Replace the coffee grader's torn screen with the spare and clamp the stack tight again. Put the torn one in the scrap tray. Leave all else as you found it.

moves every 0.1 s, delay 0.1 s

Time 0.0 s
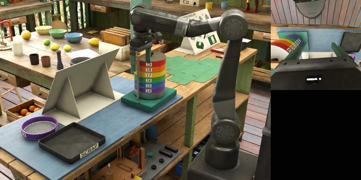C525 R506630587500600500447500415110e591575550

hold
R500498500
R500494500e500494500
R501488500e500487500
R501482500e501482500
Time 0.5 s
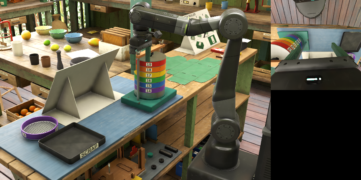C525 R506628587500600500447500415110e591574550

R501478500e500480500
R501474500e500479500
R501476500e500479500
R500478500e500479500
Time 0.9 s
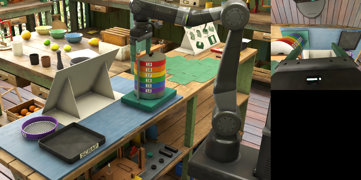C525 R506618587500600500447500415110e591565550

R500479500e500479500
R500479500e500479500
R501479500e500479500
R501479500e500479500
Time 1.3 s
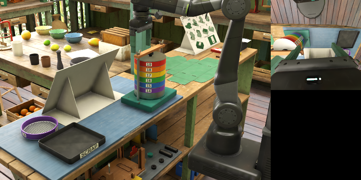C525 R506609587500600500447500415110e591556550

R501479500e500479500
R500480500e500479500
R500479500e500479500
R501479500e500479500
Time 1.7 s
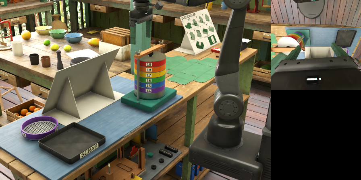C525 R506599587500600500447500415110e591546550

R501478500e500479500
R501479500e500479500
R500481500e500479500
R500484500e500479500
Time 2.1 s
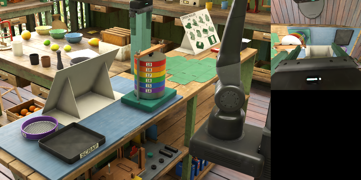C525 R506590587500600500447500415110e591537550

R501488500e500483500
R501494500e501491500
hold
hold
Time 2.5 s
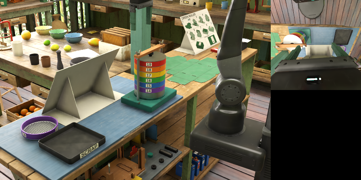C525 R506586587500600500447500415110e591530550

hold
hold
R499503510
R498508523500501500460
R497513534500502500460
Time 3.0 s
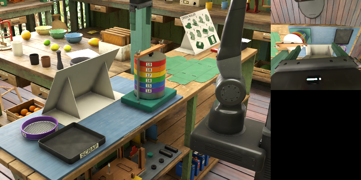C525 R506587590500600500447500415110e590530551

R496516541500502500460
R496518546500502500500
R496520547501502500460
R496520544501502500460
